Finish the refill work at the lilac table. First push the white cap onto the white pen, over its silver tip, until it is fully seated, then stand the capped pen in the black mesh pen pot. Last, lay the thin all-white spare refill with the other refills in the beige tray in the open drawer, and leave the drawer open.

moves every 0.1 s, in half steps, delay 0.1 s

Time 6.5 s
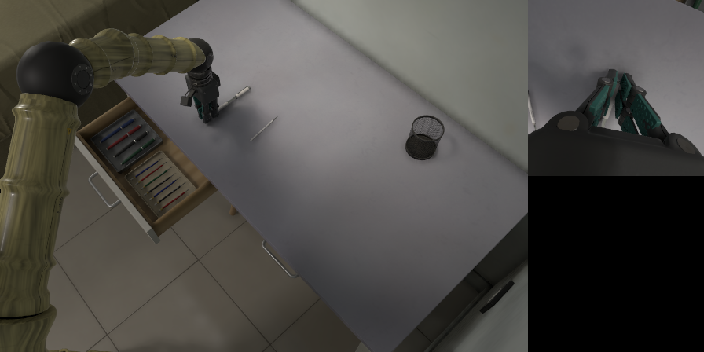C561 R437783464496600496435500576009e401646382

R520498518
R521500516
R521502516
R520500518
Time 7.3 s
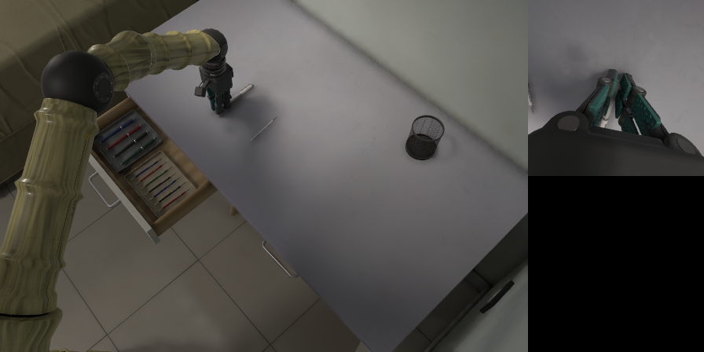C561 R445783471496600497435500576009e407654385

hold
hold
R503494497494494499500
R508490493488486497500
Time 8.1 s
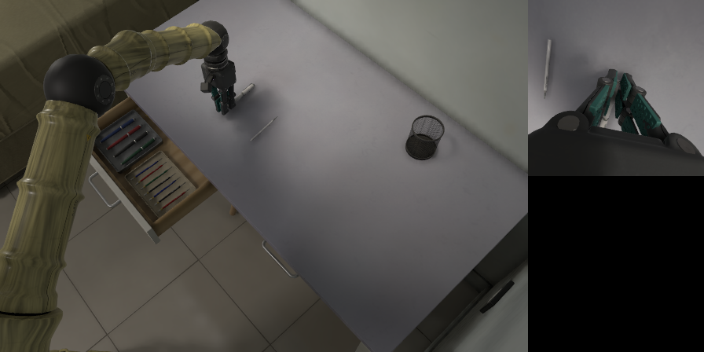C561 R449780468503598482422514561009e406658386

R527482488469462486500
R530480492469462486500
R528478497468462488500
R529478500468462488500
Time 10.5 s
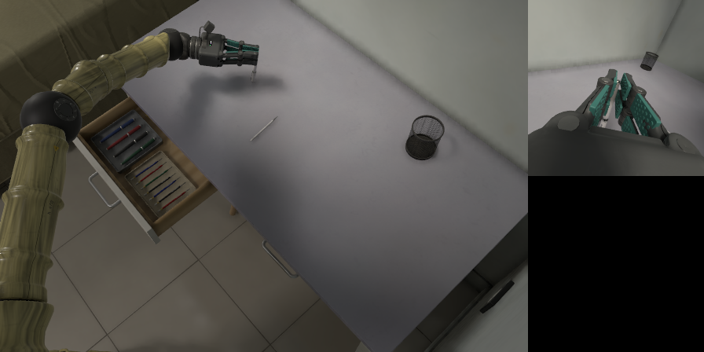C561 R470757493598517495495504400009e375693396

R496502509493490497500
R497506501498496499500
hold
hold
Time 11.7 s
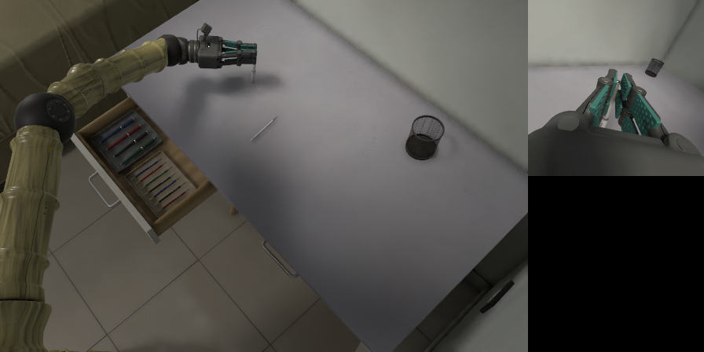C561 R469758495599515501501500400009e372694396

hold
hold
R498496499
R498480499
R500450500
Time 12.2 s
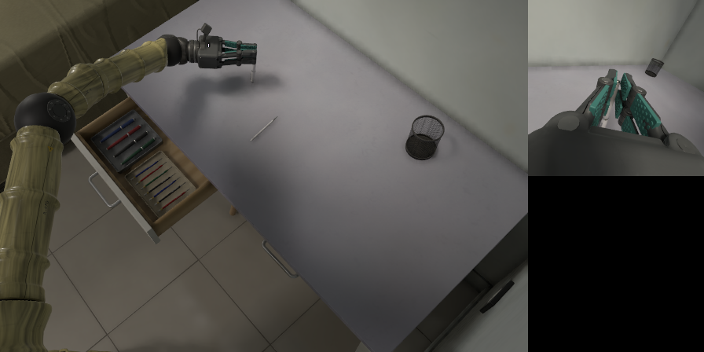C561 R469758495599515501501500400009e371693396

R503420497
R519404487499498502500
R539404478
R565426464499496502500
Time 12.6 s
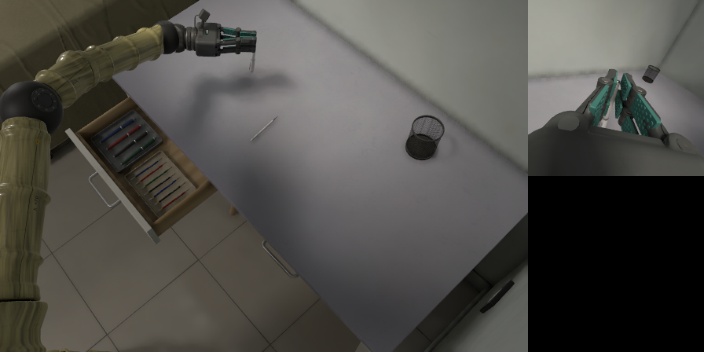C561 R471743494599516502502500400009e369681394

R588456452501494503500
R600478445501492503500
R603488444499490502500
R603492444499490502500
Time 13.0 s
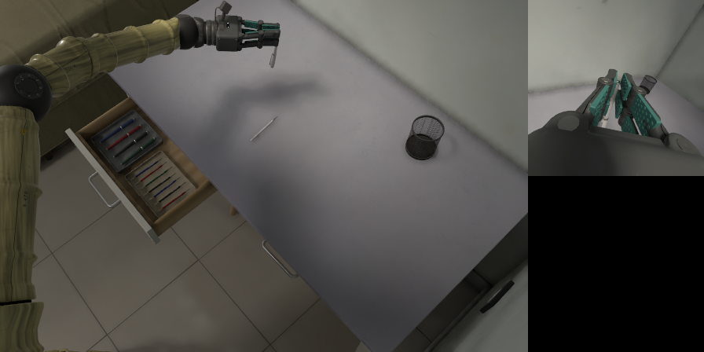C561 R489731484598517506507500400009e372667392

R601492443498492504500
R603492444498492504500
R603492444501492503500
R603492444501490503500
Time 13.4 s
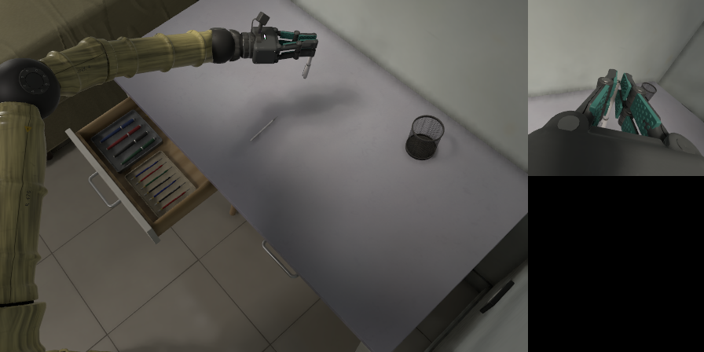C561 R512730472597519513513499401009e378663391

R601492443499490502500
R601492443499492502500
R600494445499492502500
R591492452499492502500
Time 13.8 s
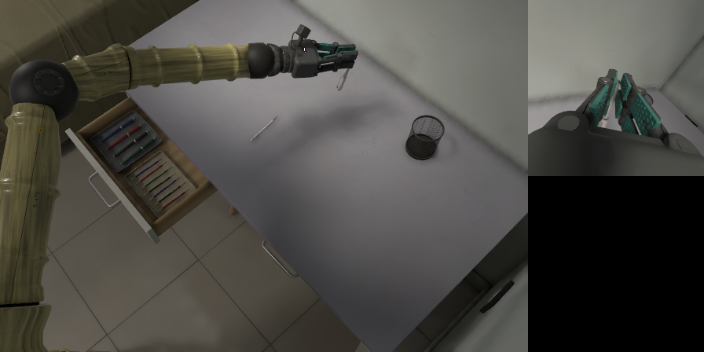C561 R536728460596521520520500402009e386666392

R579494457499492502500
R571494460500494500500
R554494468500496500500
R540496481500496500500
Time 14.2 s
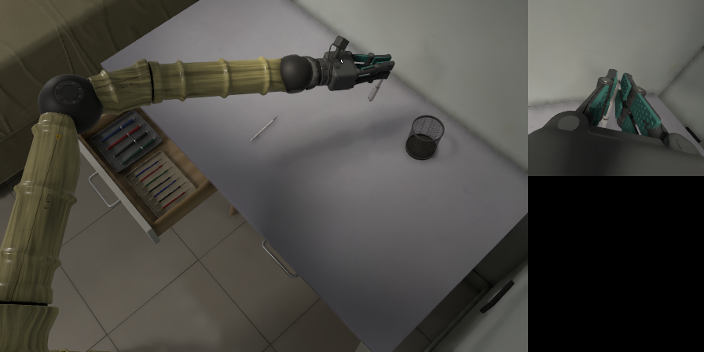C561 R555727449594524525525500403009e392682394

R534494485501496498500
R535494481501496498500
R541496477
R566494467500494500500
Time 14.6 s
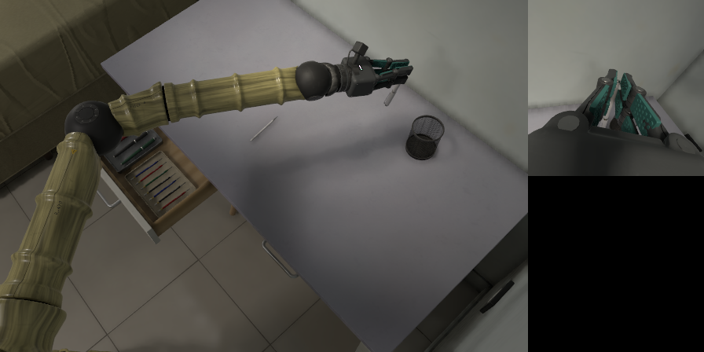C561 R565726444593524527528500404009e397705395

R590492453499492502500
R591492452501490503500
R575494457502492501500
R551494471501494498500
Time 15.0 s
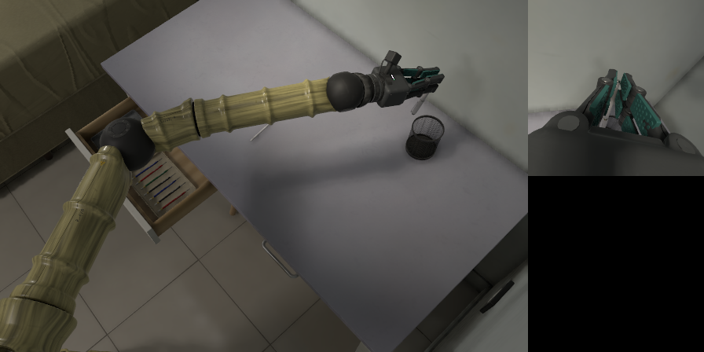C561 R583725435591526532533500406009e414716390

R530494483
R513496491
R503498495500500500500
hold
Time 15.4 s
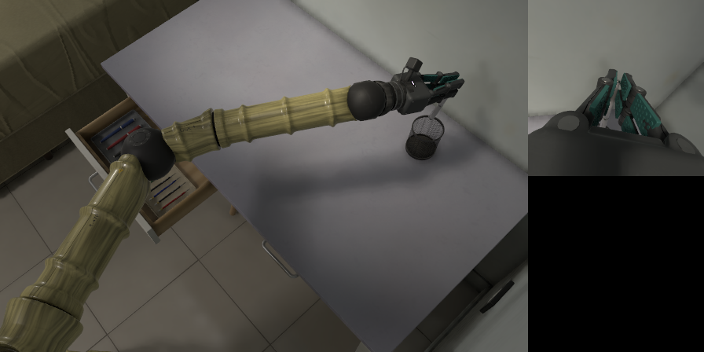C561 R589725432591525534535500406009e419718389

hold
R498498499
hold
hold
R496498500
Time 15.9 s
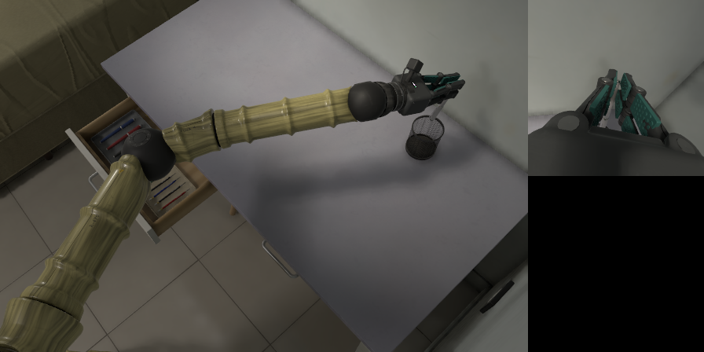C561 R589725431590526534535500406009e419718388

hold
hold
hold
R498506499
R496520498
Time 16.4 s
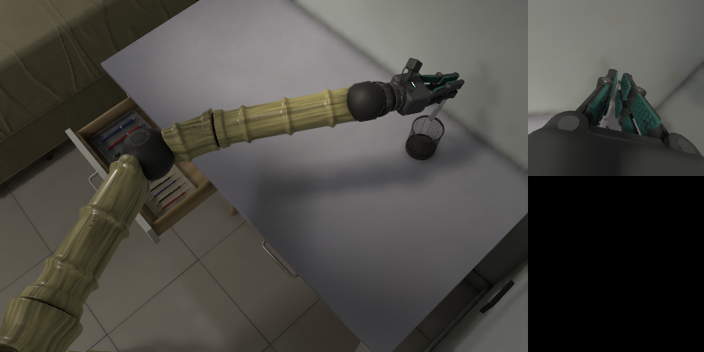C561 R589725432590526534535500406009e418718389

R495540497
R491558496
R488570497
R488576497e492564488
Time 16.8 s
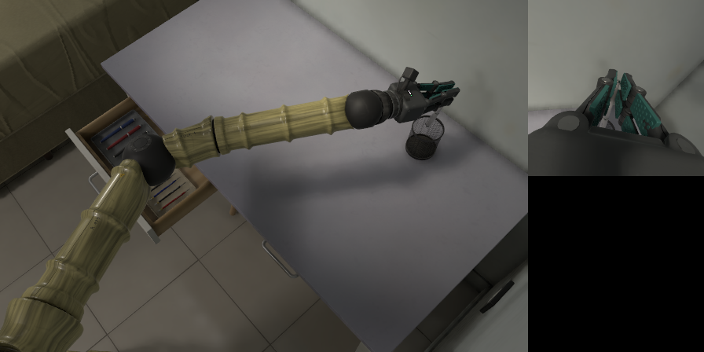C561 R588734431590526534535500406009e417725388

R490570498e493560486
R490560498
R493546497
R495532497
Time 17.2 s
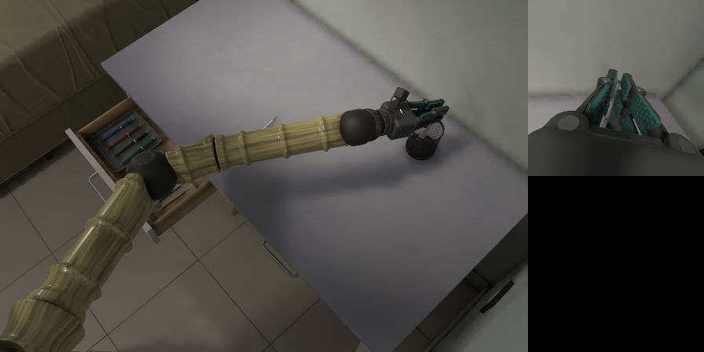C561 R586750431591526534535500406009e416737385

R496524498
R496518498
R498508499
R498500499
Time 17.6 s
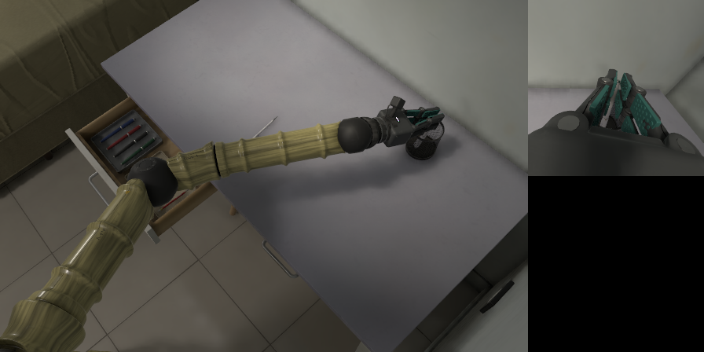C561 R585756430590526534535500406009e415741384

hold
R498498499
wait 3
R501498498
hold
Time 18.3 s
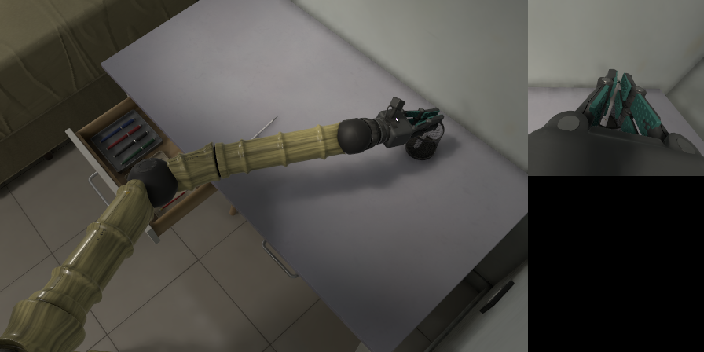C561 R585756430590526534535500406009e415742384

hold
hold
R497498501500500500514
hold
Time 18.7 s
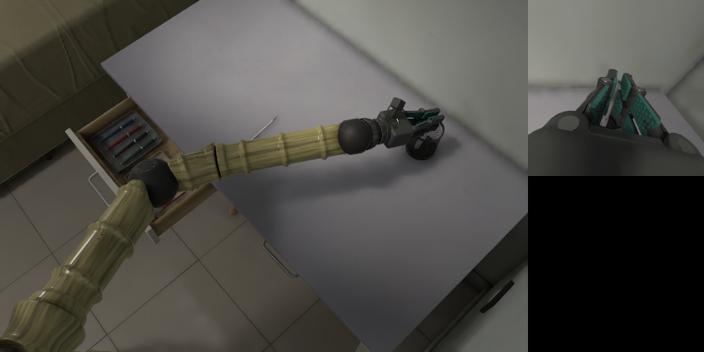C561 R585756430590526534535500406014e415742384

hold
hold
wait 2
R495484497
R491470496
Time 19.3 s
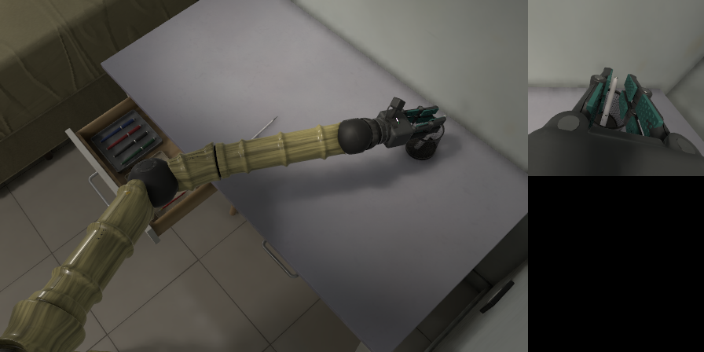C561 R585756430590526534535500406024e415742384

R483446494
R469430495498498504500
R435440503491496514500
R403466515483492523500e421418538
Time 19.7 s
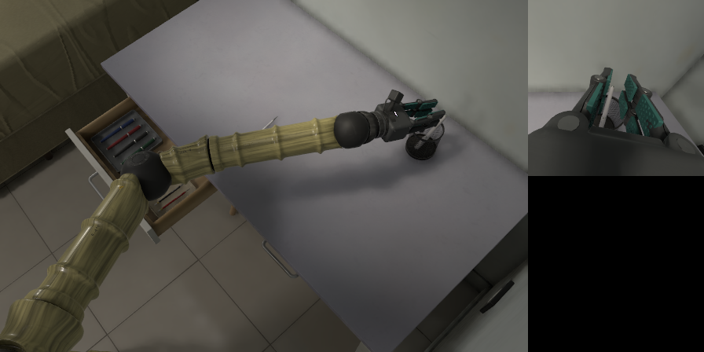C561 R581746429590527535536500407024e411736387

R385492524479490532500e419416533
R383512525476490537500
R380518526473488538500
R377518527473488538500e439434514
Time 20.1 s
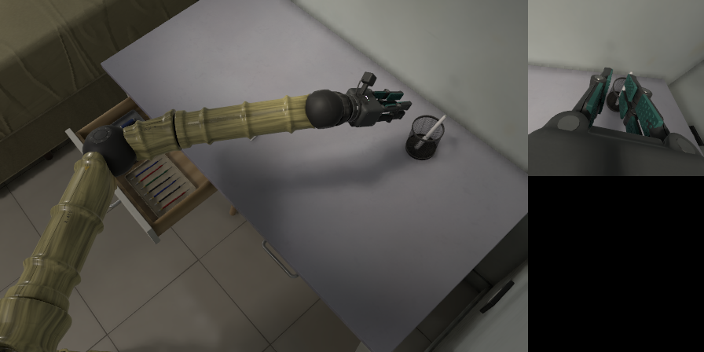C561 R558743433579550535543495410024e394719394

R377516527474488541500e446444508
R380518526474488541500
R380518526473488540500
R379518528473488540500
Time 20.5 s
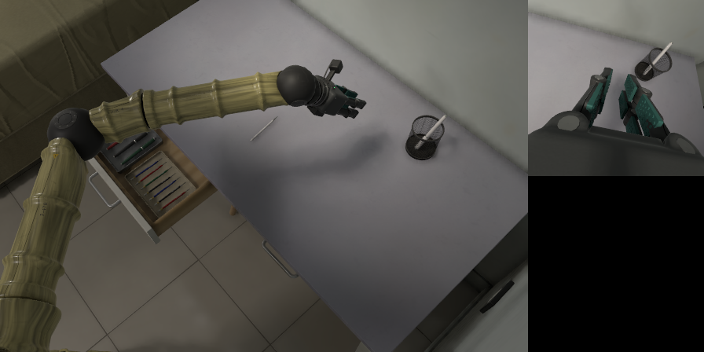C561 R531747439558576530554493416024e381706396

R377516527473486540500
R378518525474486541500
R378516525474488541500e483476499
R379520528475488539500e487484499
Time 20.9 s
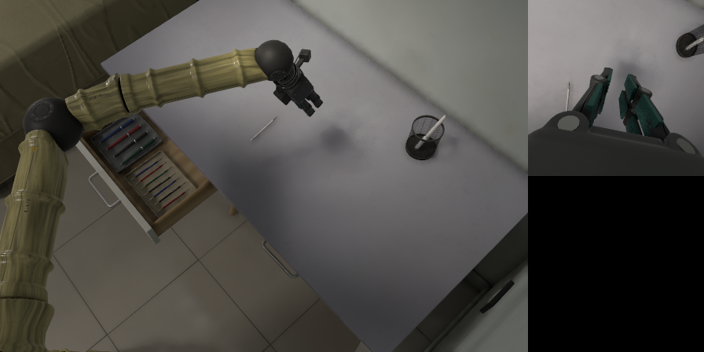C561 R505751445531593518564494423024e373697396

R387534525477488536500e487494499
R402552521479490530500
R436568515486494520500
R468582507492496512500
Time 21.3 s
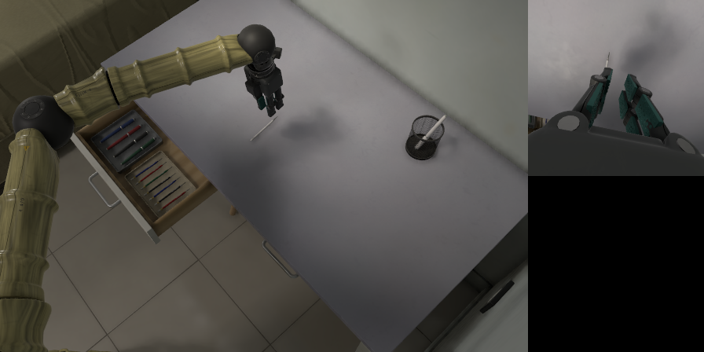C561 R481758450506600503571498430024e369696396

R490564502
R498538499
R498514499
hold
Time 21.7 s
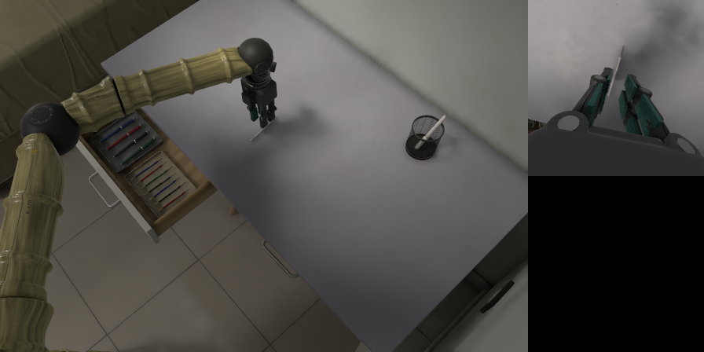C561 R477772451500600500572499431024e370702396

R498500499
hold
hold
hold
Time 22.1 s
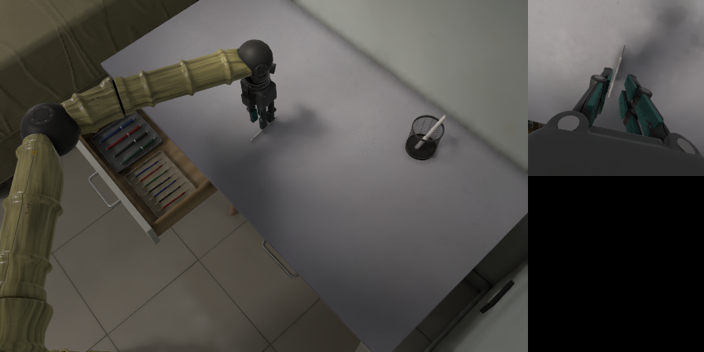C561 R476773451500600500572500431024e370702396

R499508502
R499520502
R498534499
R496542498
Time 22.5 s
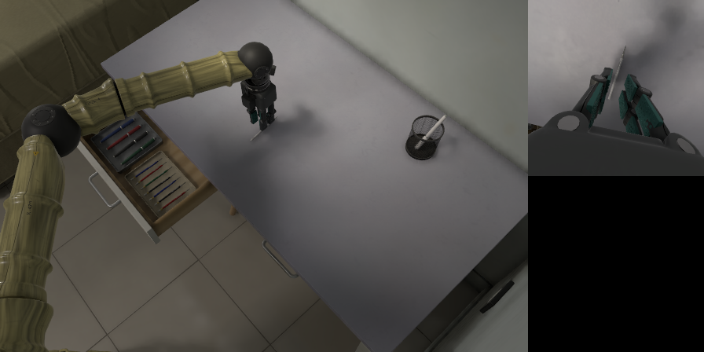C561 R476776451500600500572500431024e370703396

R496540498
R498530499
R500520500
R500514500
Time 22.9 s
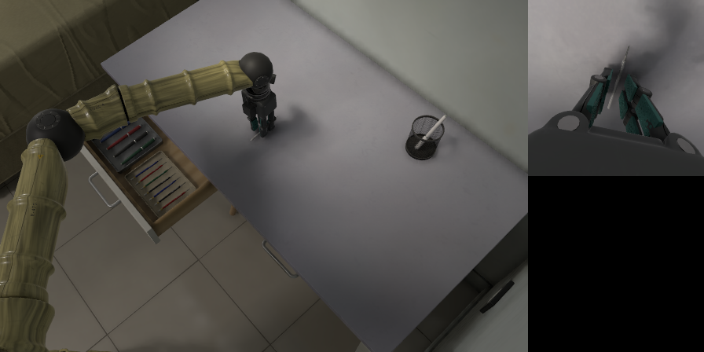C561 R476784451500600500572500431024e370707396

R498508499
hold
hold
R498504499500500500477
hold
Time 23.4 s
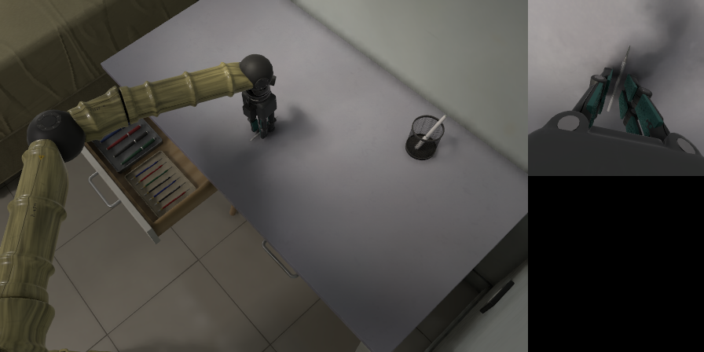C561 R476785451500600500572500431024e371708396

hold
R501500498
hold
hold
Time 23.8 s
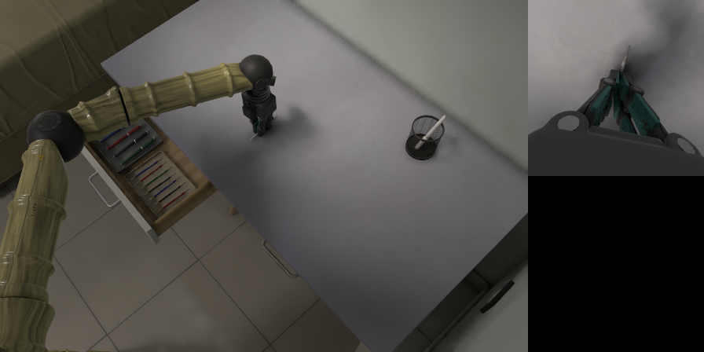C561 R476785451500600500572500431004e370708396

hold
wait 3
Re504480502
Re512452503
hold
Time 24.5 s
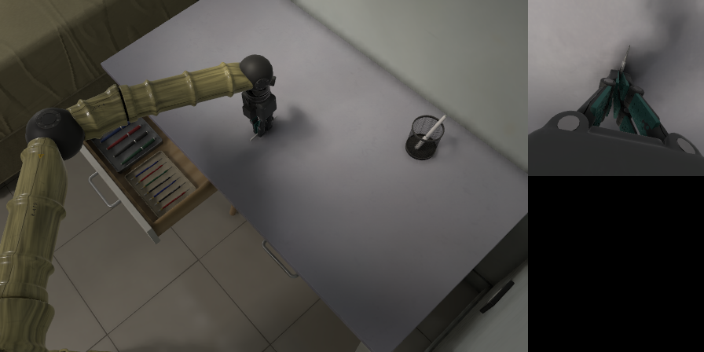C561 R476785451500600500572500431004e371706396

hold
R498502499
hold
hold
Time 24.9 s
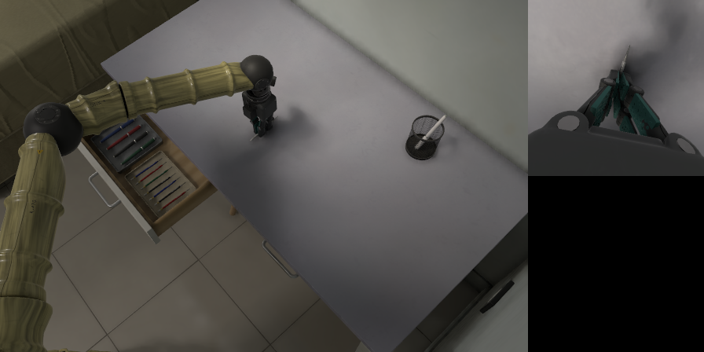C561 R476785451500600500572500431004e372702396

hold
hold
R498502499
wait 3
R497490501
R494474499
R477452492
R456442482
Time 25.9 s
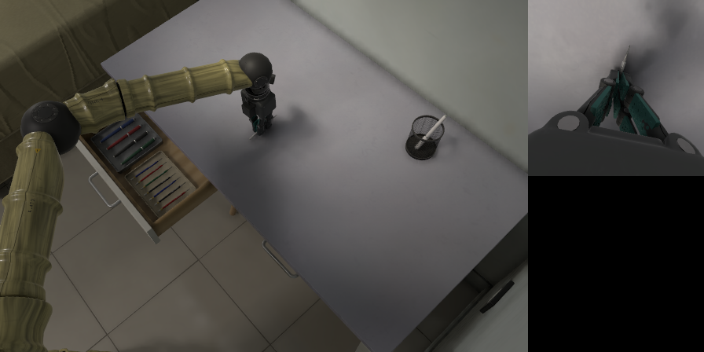C561 R475782450500600500572500431004e371701396

R424460469498502499500e472312478
R397484461497504501500e517214453
R365490453499504502500e548176425
R329486450e497236421
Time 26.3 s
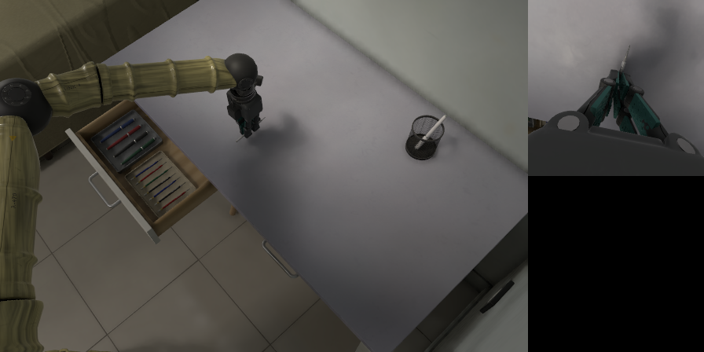C561 R465777443500600500569500427004e367669392

R299488449500498500500e464288420
R302490446e456336423
R337494447499500502500e468382435
R377502452498504504500e483420450
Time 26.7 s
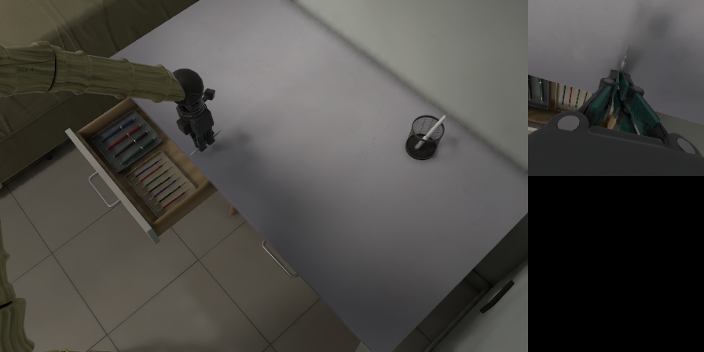C561 R432775433502600501569499428004e361640380

R389508455498504504500e479440459
R388512457499504502500e478452466
R395534460e482480483
R418562469499502502500e483512503
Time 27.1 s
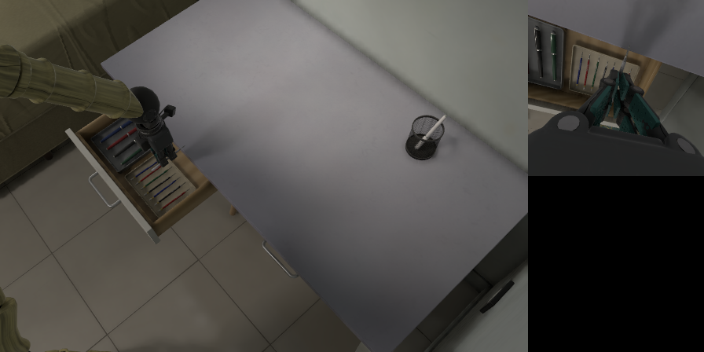C561 R407778423501600501567500426004e356626371

R454582481e502538525
R480584491e522546534
R495562497e526536530
R500536500e518522517
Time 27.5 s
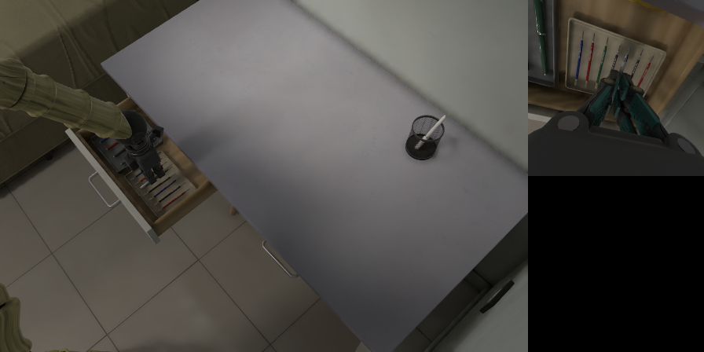C561 R398795419500600500566500425004e355633375

R499514502e510508507
R498504499e501506503
hold
hold
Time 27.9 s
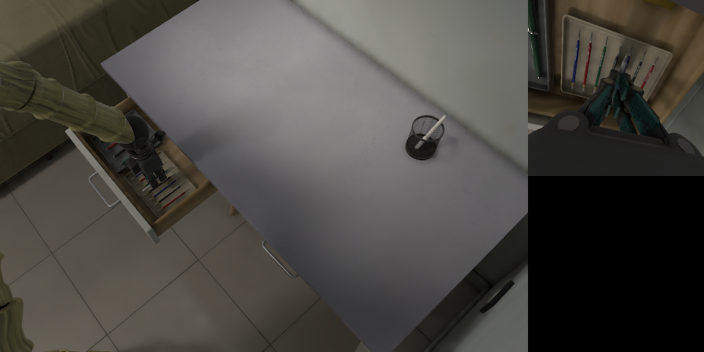C561 R398798420500600500566500425004e357636377

hold
R500510500500502500500
R502524501e510516511
R504534502e517524516
R504536502e517524516
